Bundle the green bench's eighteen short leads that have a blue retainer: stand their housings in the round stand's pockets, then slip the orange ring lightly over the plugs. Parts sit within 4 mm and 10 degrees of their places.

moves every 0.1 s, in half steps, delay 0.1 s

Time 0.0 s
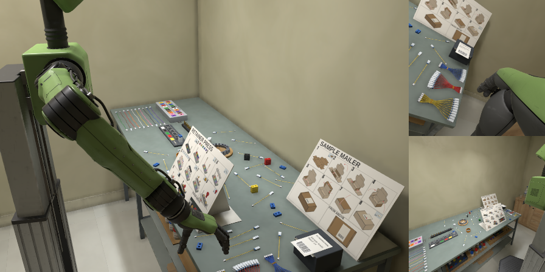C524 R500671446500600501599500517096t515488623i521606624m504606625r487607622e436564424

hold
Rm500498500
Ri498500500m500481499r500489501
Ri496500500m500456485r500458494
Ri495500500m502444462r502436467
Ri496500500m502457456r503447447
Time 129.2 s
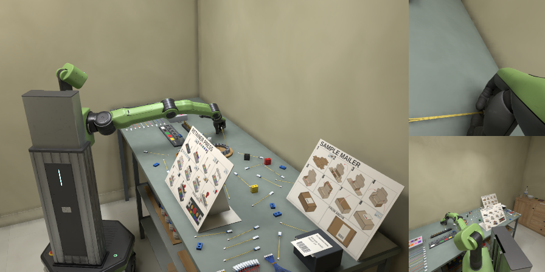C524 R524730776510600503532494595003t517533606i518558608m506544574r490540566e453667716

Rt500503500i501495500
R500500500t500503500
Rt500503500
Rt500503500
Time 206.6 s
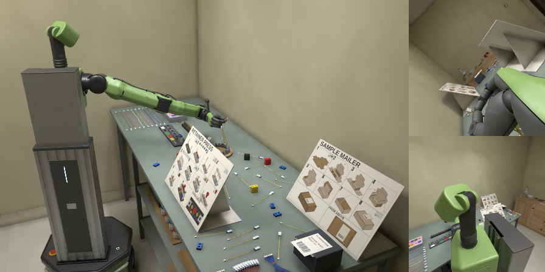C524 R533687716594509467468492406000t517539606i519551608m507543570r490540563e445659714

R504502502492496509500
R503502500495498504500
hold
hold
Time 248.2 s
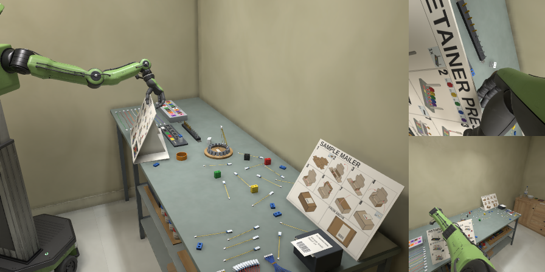C524 R430666735485571431581548533047t515516624i521577626m504578625r488578621e358625719

R504474522506494496500
R505464530509494496500
R506456537512492495500
R507454539512492495500
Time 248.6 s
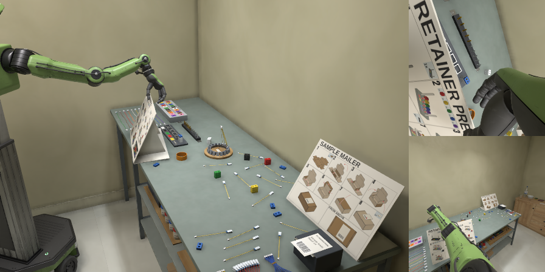C524 R431660740490575435581544538047t515516624i521577626m504578625r488578621e358623721

R507458535512492495500
R504474522
R503492508503498499500
hold
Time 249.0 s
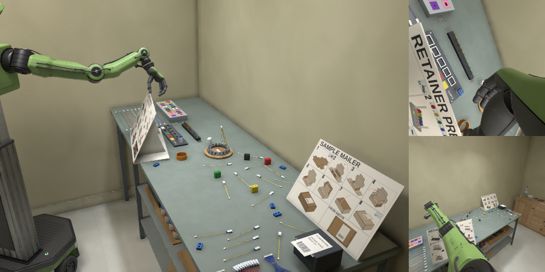C524 R432653746495580440581538545047t515516624i521577626m504578625r488578621e358619723

R500500500
Ri500501500
Rt500497501i499505501m500496498r500499500
Rt500489501i498514501m500480488r500487496
Rt500479500i495519500m501472472r501467477
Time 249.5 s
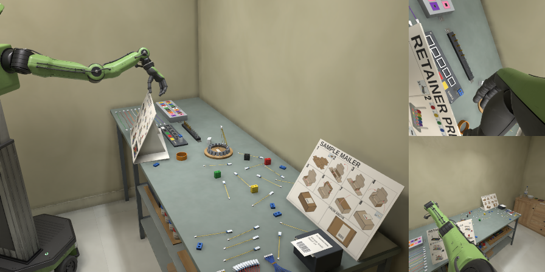C524 R433653746495580440581538545049t515514625i521580626m504575624r488578621e358619723

Rt500476498i495522497m502472458r502464457
Rt500482498i496516497m502484465r504476452
Rt500490498m501494481r502492470
Rm500498493r500500485
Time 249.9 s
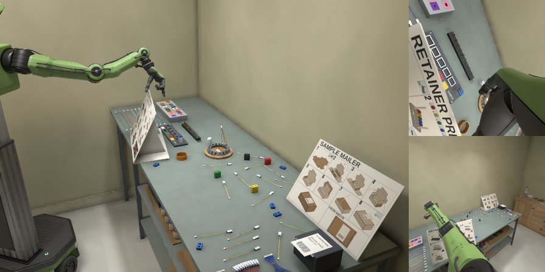C524 R433653746495580440581538545070t515489623i516605624m506544581r490539575e358619723

Rm500500495
R502500496t500508501i500496501r500501497
R512496475499506497500t500516501i499488502
R524490447496510494500t500516499i500488502
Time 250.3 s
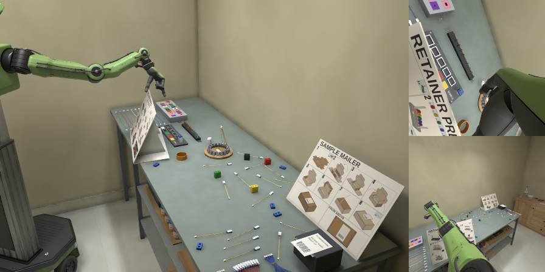C524 R433653746495580440581538545067t515492624i515604624m506543575r490540567e358619723

R534486419494516490500t500513494i500486496
R540484402493518487500t500512486i500489491
R543486392491520487500t501510485i500488485
R540488388489520486500t501509488i501489486
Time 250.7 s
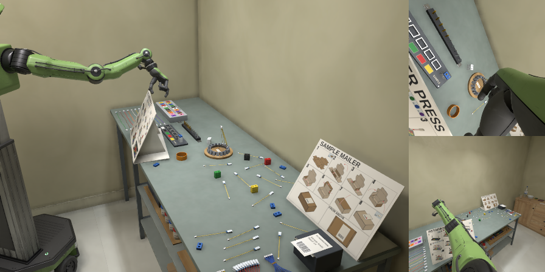C524 R441650728494577437588534533038t515511615i515585619m506543575r490540566e361618715

R537490385487520485500t502512494i502489491
R534490383486520484500i502490496
R531492384485520481500t501511499i501491499
R531492384483518480500i500495500
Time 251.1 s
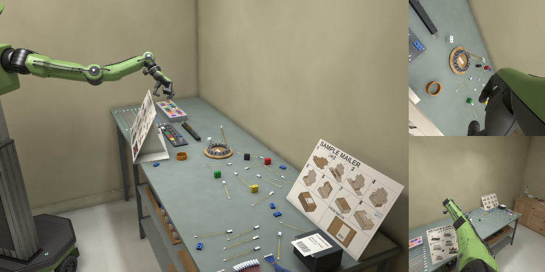C524 R448649706492573432595527518021t517522607i517573608m506543575r490540566e363616704

R529492385481516479500i500495500
R527492384481516479500t499494499i500498499m500500499r500500499
R525492383480516477500t500498499i501493498m500500497r500500497
R523492382478514473500t501500500i500498500m500501500r500500499
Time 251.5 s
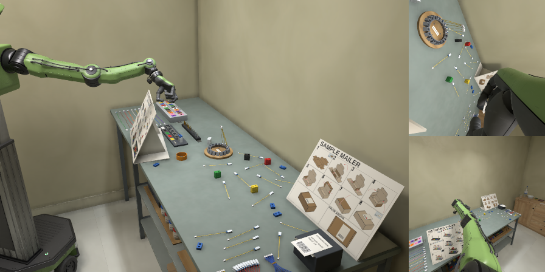C524 R454647680493565424599514503012t517528606i517567608m506543574r490540566e364614693

R524494385475510470500t501502501m500500501r500500501
R524494385476506468500i500501501
R522496384475502465500t500503499i501496499m500500499r500500499
R520500385476496463500t500502500i500501500m500500501r499500500
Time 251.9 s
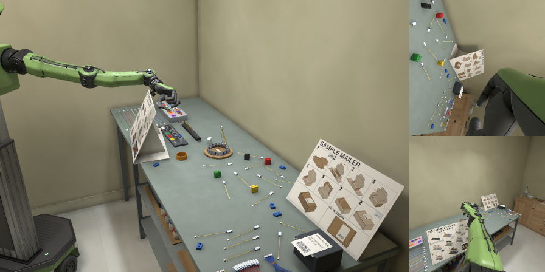C524 R460645651501550413599489494012t518527607i518565608m506543574r490540566e363613683

R515510394479490465500i500501500r500500501
R511516402486486470500m500500501r500500501
R501524409493484474500
R493530411497484479500
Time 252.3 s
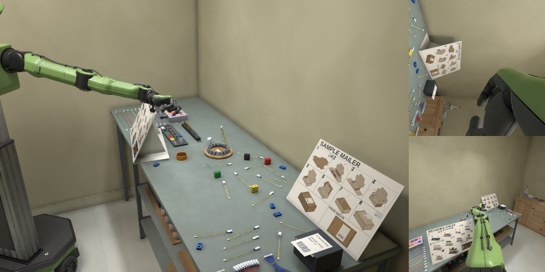C524 R464647629518536408594465505010t518529607i518565608m506543575r490540566e361615674

R483536409504484482500
R473536406510486485500
R465532404513490488500
R460526406513492491500
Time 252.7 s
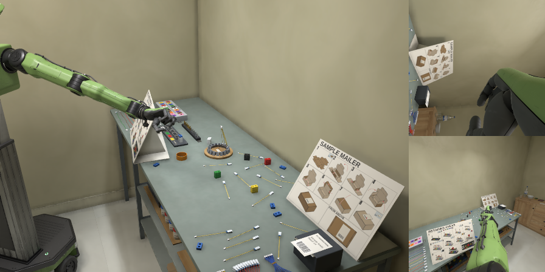C524 R460654609532537413588454513010t518529607i518565608m506544574r490540566e357617664

R459518417515496492500
R464510433513500493500
R479506461509500496500
R493502487
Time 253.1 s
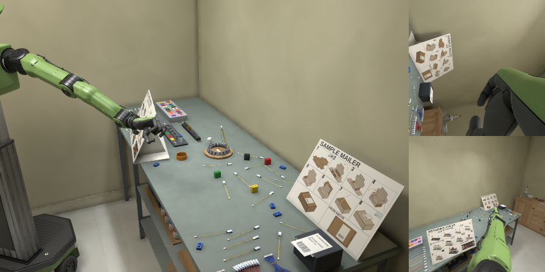C524 R452658593536543417585448510010t518529607i518565608m506544574r490540566e352616654

hold
hold
hold
R496490498e500492500
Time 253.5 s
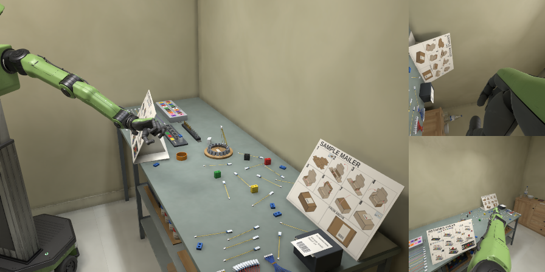C524 R452658592537544418585448510010t518529607i518565608m506544574r490540566e352616653

R498478499e500480500
R497464501e500466500
R499452502e500456500
R497442501e502450501
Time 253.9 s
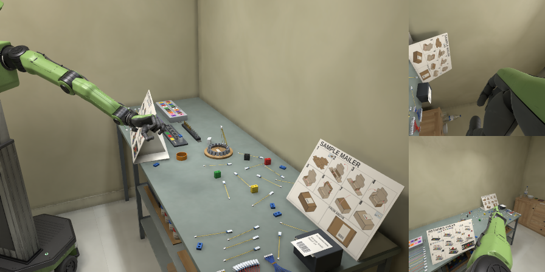C524 R452652592536544418585448510010t518529607i518565608m506544574r490540566e352612653

R497444501e500452500
R496450503e500454500
R496452503e500456500
R496452503e500456500
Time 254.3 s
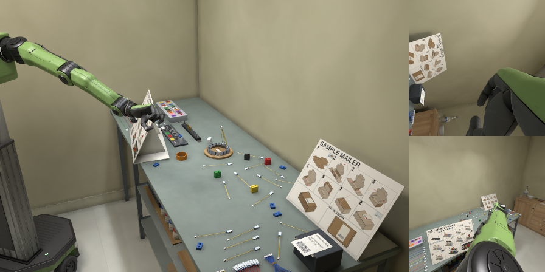C524 R452641592537543418584447510010t518529607i518565608m506544574r490540566e352601653

R496452503e500456500
R496454503e500458500
R496460503e500460500
R497472501e500470500
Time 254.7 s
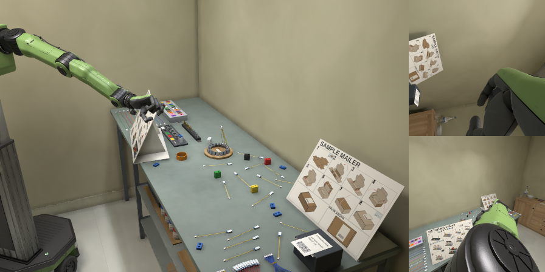C524 R452632592537543418584447510010t518529607i518565608m506544574r490540566e352591653

R497488501e500486500
hold
hold
hold
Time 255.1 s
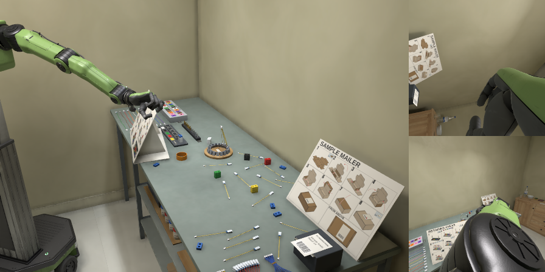C524 R452629592536544418585448510010t518529607i518565608m506544574r490540566e352587653

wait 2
B500500505
B500500512
B500500521
R500498504 B500500530
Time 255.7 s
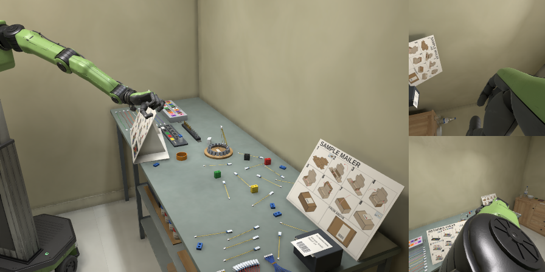C524 R453629595538544418585448511010t518529607i518565608m506544574r490540566e353587654

R500498504 B500500538
R500498504 B500500545
B500500551
R501500503 B500500557
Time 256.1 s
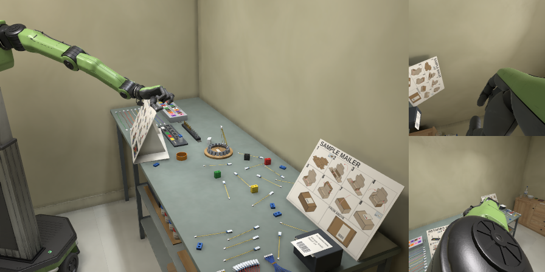C524 R461629615545544422583448519010t518529607i518565608m506544574r490540566e356587667

B500500563
B500500569
R499498502 B500500574
B500500577
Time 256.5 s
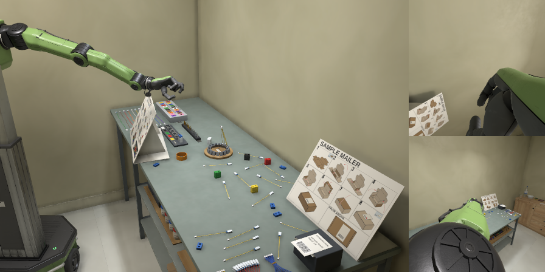C524 R472630663559544433578448535010t518529607i518565608m506544574r490540566e358587690

R499498501 B500500580
R498498501 B500500582
B500500584
B500500584
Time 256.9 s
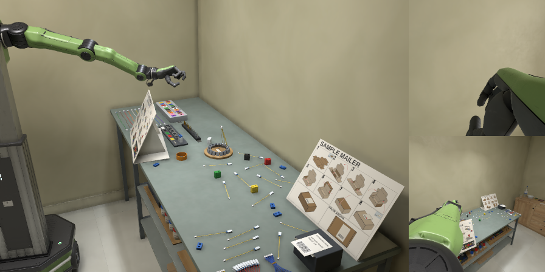C524 R473629712572544446569448550010t518529607i518565608m506544574r490540566e355587719

B500500584
B500500584
B500500582
B500500579
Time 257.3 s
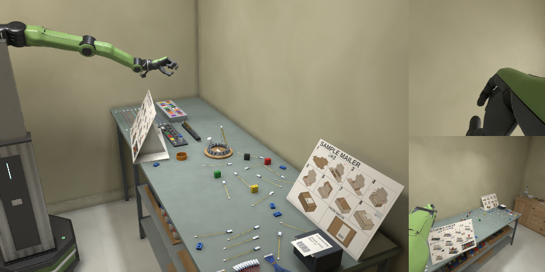C524 R460629771583544466555448566010t518529607i518565608m506544574r490540566e345587748

B500500575
B500500571
B501500565
B501500560
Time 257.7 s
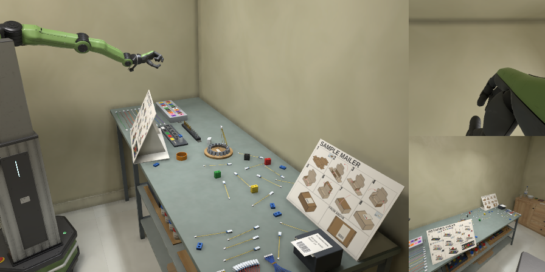C524 R433629825589544488536448577010t518529607i518565608m506544574r490540566e329587771

R500498498 B500500554
B499500547
R502500496 B500500540
R502500494 B500500532
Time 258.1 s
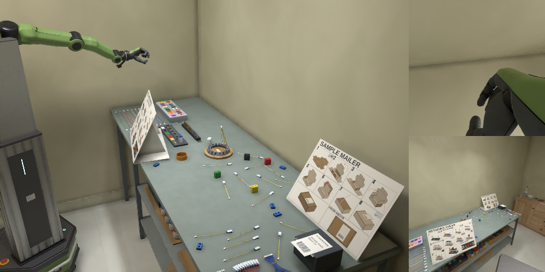C524 R411629853590544501524448582010t518529607i518565608m506544574r490540566e315587786

B500500524
R500498498 B500500516
R503498496 B500500508
B499500502
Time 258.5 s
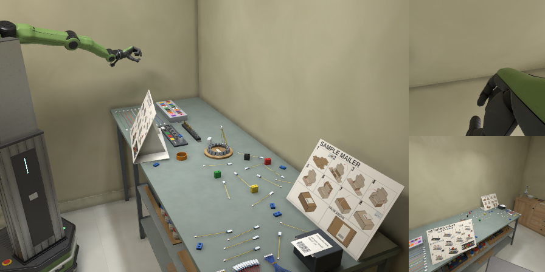C524 R395629868590543510516448584010t518529607i518565608m506544574r490540566e308587791

B495500498
B489500497
R502500498 B483500495
B479500494
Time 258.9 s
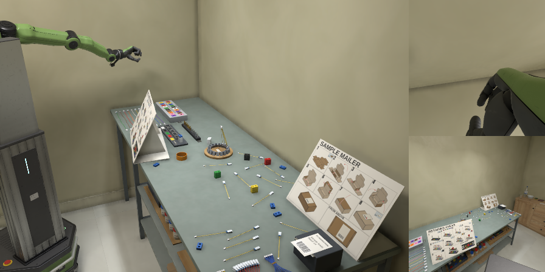C524 R396629868590543510516448584010t518529607i518565608m506544574r490540566e309587790

B474500492
B469500492
B464500491
B460500490
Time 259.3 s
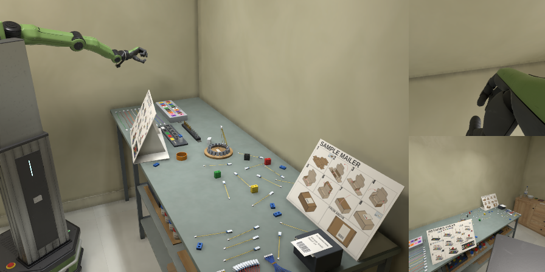C524 R409629858590544508518448583010t518529607i518565608m506544574r490540566e320587782

B456500488
B451500487
B447501487
B444501486
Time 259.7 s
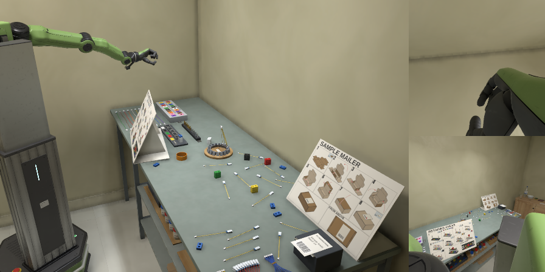C524 R429629842590544505520448583010t518529607i518565608m506544574r490540566e338587769

B441501486
B437501486
B434501485
B432501485
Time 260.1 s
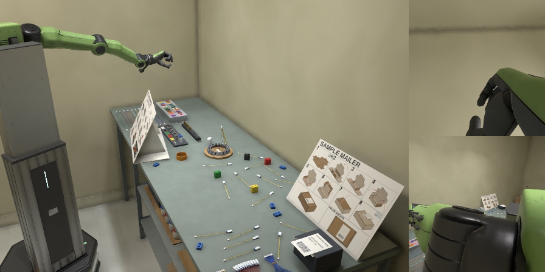C524 R456629818590544501524448582010t518529607i518565608m506544574r490540566e361587749

B430501484
B428501483
B427501482
B425501482
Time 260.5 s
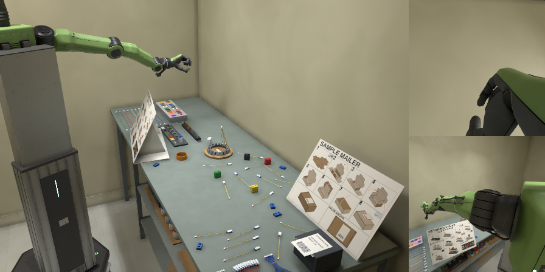C524 R486629789590544497528448581010t518529607i518565608m506544574r490540566e388587725

B424501482
B424501482
B424501482
B424501482
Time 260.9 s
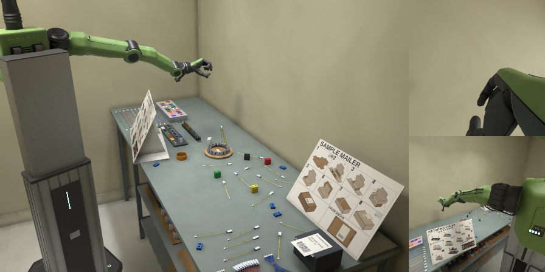C524 R517629756590544492532448579010t518529607i518565608m506544574r490540566e416587698

B425502482
B426502482
B427501484
B429501485
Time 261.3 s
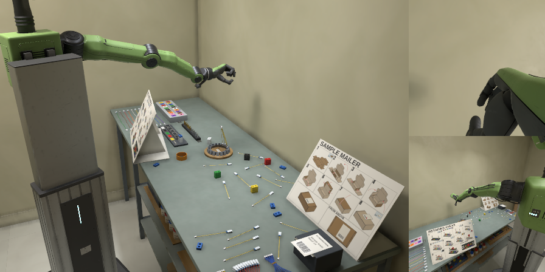C524 R546629721589544487537448577010t518529607i518565608m506544574r490540566e442587669

B431501483
B433501483
B436501485
B439501486
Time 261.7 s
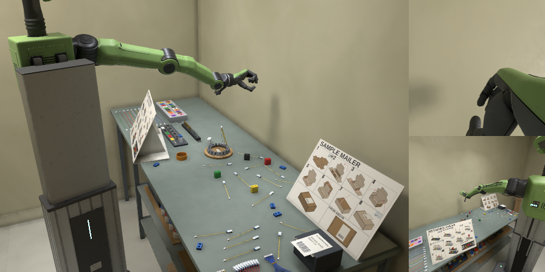C524 R571629689588544483540448575010t518529607i518565608m506544574r490540566e464587641

B442501487
B445501488
B449501488
B453501490
